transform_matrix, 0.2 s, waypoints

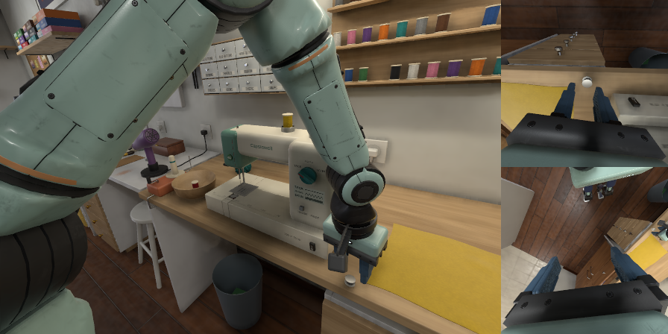R 270 -170 493, 0 0 -100, 0 100 0, 94. L 402 306 43, 17 12 -98, -58 82 0, 36. Camera 183 -5 422, 10 92 -39, 99 -14 -9
right matrix: -1.000 0.001 0.001 0.270 0.001 1.000 -0.001 -0.170 -0.001 -0.001 -1.000 0.493; gripper: 0.094
left matrix: -0.799 -0.577 0.168 0.402 -0.564 0.817 0.122 0.306 -0.207 0.003 -0.978 0.043; gripper: 0.036

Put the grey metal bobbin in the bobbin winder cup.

right matrix: -1.000 0.001 0.001 0.270 0.001 1.000 -0.002 -0.170 -0.001 -0.002 -1.000 0.493
left matrix: -0.799 -0.577 0.168 0.401 -0.564 0.817 0.122 0.308 -0.208 0.002 -0.978 0.033
